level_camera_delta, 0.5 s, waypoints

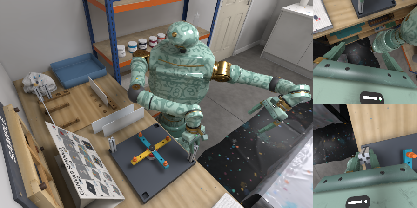R 225 791 525, 17 96 -23, -79 0 -61, 26. L 514 660 605, -56 83 -3, -7 -1 100, 110. Base. Camera 934, 3 68 73, 100 -4 0

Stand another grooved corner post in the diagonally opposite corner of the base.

R504515497499500499492 L500500500 B500500500
